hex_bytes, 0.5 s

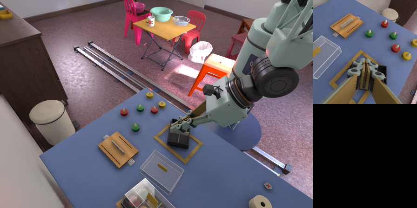R 108 517 380, -57 82 11, 19 0 98, 0. Camera 588, 4 72 69, 100 -6 0

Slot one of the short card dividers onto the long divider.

7647F58E18027E4808FFF
